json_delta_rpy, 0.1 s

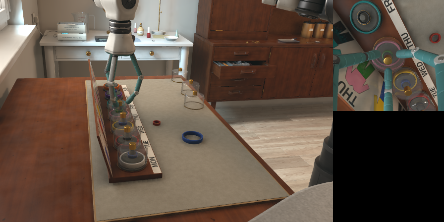R 644 -381 79, 0 0 -100, -20 98 0, 33, tips 0 -23 199, 20 11 199, -20 11 199. Base. Camera 1024 429 438, -52 -76 -40, -84 54 6

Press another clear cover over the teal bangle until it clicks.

{"arm": {"position": {"x": -18.8, "y": -0.3, "z": 5.7}}}
